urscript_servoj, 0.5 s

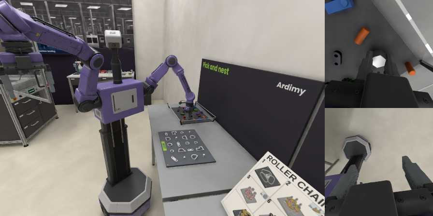R joints 157 -14 -72 77 78 -136 -11, 350 -472 1369, 0 0 -100, 0 -100 0, 94. L joints 160 33 -42 117 -12 -32 -20, 313 524 910, 0 -1 -100, 9 -100 1, 27. Torso joints 778. Base. Camera 996 -501 1515, -65 65 -39, 70 71 1
servoj([2.7462, -0.2465, -1.2503, 1.3457, 1.3652, -2.3736, -0.1851]) # right
rq_move(0) # right
servoj([2.7975, 0.5786, -0.7308, 2.0463, -0.2019, -0.5547, -0.3468]) # left
rq_move(181) # left
set_torso([0.778])
set_base([0.000, 0.000, 0.0000])

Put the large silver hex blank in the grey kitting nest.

servoj([2.7463, -0.2434, -1.2511, 1.3437, 1.3648, -2.3740, -0.1860]) # right
servoj([2.8750, 0.4916, -0.7366, 2.0727, -0.1327, -0.6517, -0.3324]) # left
rq_move(255) # left
set_base([0.000, 0.000, -0.0002])
